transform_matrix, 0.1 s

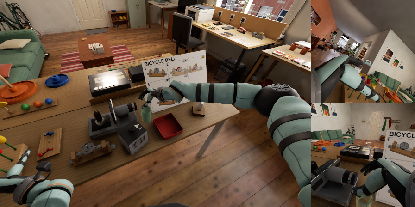R 590 6 147, -10 65 -76, 99 17 1, 46, tips 13 10 105, 18 68 105, 3 69 105. L 329 410 210, 85 51 -8, 47 -83 -29, 81, tips 13 10 103, 18 -89 104, 3 -89 105. Base. Head -6 38. Camera 154 -10 591, 69 -8 -72, -10 -99 1
right matrix: -0.134 0.986 -0.099 0.590 0.745 0.166 0.646 0.006 0.654 0.012 -0.757 0.147; gripper: 0.046; thumb: 0.013 0.010 0.105; index: 0.018 0.068 0.105; middle: 0.003 0.069 0.105
left matrix: 0.220 0.470 0.855 0.329 -0.210 -0.833 0.512 0.410 0.953 -0.292 -0.085 0.210; gripper: 0.081; thumb: 0.013 0.010 0.103; index: 0.018 -0.089 0.104; middle: 0.003 -0.089 0.105
base: 0.000 0.000 0.000
head: -0.104 0.663

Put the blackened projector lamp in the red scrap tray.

right matrix: -0.133 0.986 -0.101 0.584 0.751 0.166 0.640 0.046 0.647 0.009 -0.762 0.172; gripper: 0.041; thumb: 0.013 0.012 0.105; index: 0.018 0.064 0.105; middle: 0.003 0.065 0.105
left matrix: 0.220 0.470 0.855 0.329 -0.209 -0.833 0.511 0.410 0.953 -0.291 -0.085 0.210
